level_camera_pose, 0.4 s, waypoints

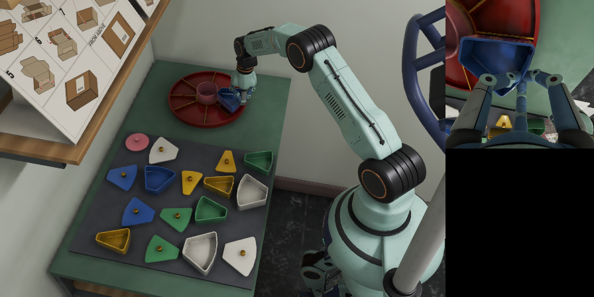R 68 1108 1174, -6 100 3, 89 7 -46, 1, tips 0 -5 143, 7 8 143, -7 8 143. Base. Camera 1177, 0 77 64, 100 0 0
R517777543494600503589507454001t500500500i500500500m500500500 B500500500

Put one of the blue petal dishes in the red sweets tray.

R516784543495600503589506454000t500517488i492489493m508488493
